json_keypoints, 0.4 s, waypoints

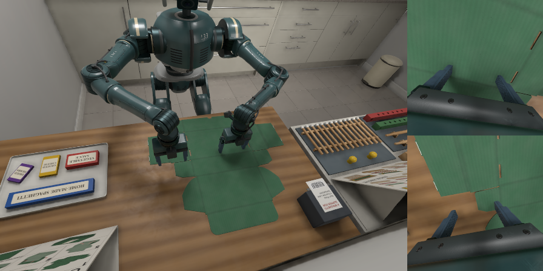R 561 -162 68, 1 6 -100, 2 100 6, 85. L 523 107 15, 0 0 -100, 1 100 0, 100. Base. Camera 957 -220 712, -59 25 -77, 27 96 10
{"right": {"points": [559.3, -170.2, 188.2, 560.0, -214.9, 65.1, 561.8, -110.1, 71.9]}, "left": {"points": [522.8, 107.0, 135.0, 523.4, 166.9, 15.0, 522.5, 47.3, 15.0]}, "base": [0.0, 0.0, 0.000]}

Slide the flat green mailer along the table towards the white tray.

{"right": {"points": [559.7, -170.1, 188.0, 560.3, -214.8, 64.9, 562.1, -110.0, 71.7]}, "left": {"points": [528.2, 92.7, 132.0, 527.9, 152.7, 12.0, 529.1, 32.7, 12.0]}}
